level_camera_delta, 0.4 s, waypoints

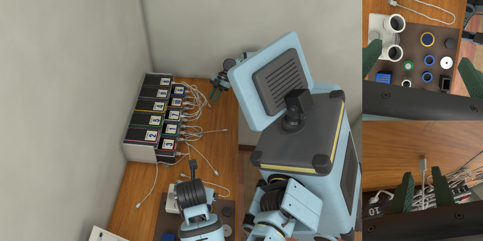R 130 1076 1003, -44 72 -54, 62 -19 -76, 27. L 17 847 355, 10 91 40, 97 0 -24, 110. Base. Camera 1125, -4 78 62, 100 5 0

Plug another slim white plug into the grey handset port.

R489522484499500498500 L500500500 B500500500
